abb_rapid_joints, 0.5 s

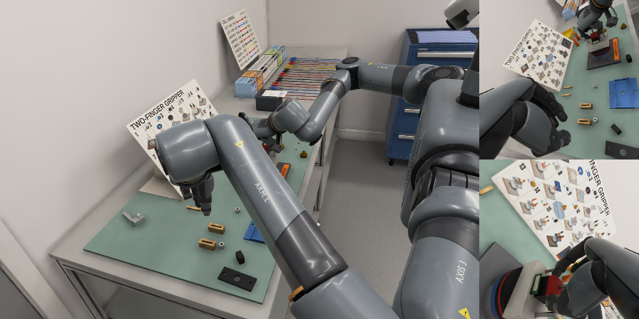R joints 75 49 -78 122 36 -105 80, 549 -87 140, 10 -43 -90, 99 -3 13, 14, tips 16 25 123, 25 67 125, 6 45 64, -14 43 57. L joints 4 90 20 121 109 -74 -11, 482 319 252, 0 0 -100, -70 71 0, 12, tips 17 -32 123, 25 -62 125, 6 -61 124, -13 -40 66. Torso joints 626. Base. Camera 166 668 660, 45 -70 -55, -87 -48 -9
T_ROB_R: MoveAbsJ [75.1,48.6,-78.2,122.3,36.3,-105.5,79.9], vmax, fine, tool0;
T_ROB_R: g_MoveTo 14.2;
T_ROB_R: Set_thumb [16.2,25.4,123.4];
T_ROB_R: Set_index [25.3,67.2,124.9];
T_ROB_R: Set_middle [5.6,45.0,63.8];
T_ROB_R: Set_ring [-13.6,42.9,56.7];
T_ROB_L: MoveAbsJ [4.2,89.6,19.6,121.1,109.2,-73.8,-10.7], vmax, fine, tool0;
T_ROB_L: g_MoveTo 12.5;
T_ROB_L: Set_thumb [16.8,-32.4,123.2];
T_ROB_L: Set_index [24.8,-61.7,124.6];
T_ROB_L: Set_middle [5.6,-61.1,124.2];
T_ROB_L: Set_ring [-13.1,-40.3,66.5];
Set_torso [626.0];
Set_base [0.0,0.0,0.0];

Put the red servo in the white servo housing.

T_ROB_R: MoveAbsJ [73.8,47.3,-80.3,121.0,33.7,-105.1,81.3], vmax, fine, tool0;
T_ROB_R: g_MoveTo 0.2;
T_ROB_R: Set_thumb [19.3,41.2,119.5];
T_ROB_R: Set_index [24.4,51.9,120.6];
T_ROB_R: Set_middle [5.6,44.5,63.8];
T_ROB_R: Set_ring [-13.5,43.0,56.7];
T_ROB_L: MoveAbsJ [4.3,89.7,19.4,121.0,109.2,-73.7,-10.7], vmax, fine, tool0;
T_ROB_L: g_MoveTo 12.4;
T_ROB_L: Set_thumb [16.9,-32.2,123.2];
T_ROB_L: Set_index [24.6,-61.1,124.6];
T_ROB_L: Set_middle [5.6,-60.5,124.1];
T_ROB_L: Set_ring [-13.2,-40.2,66.1];
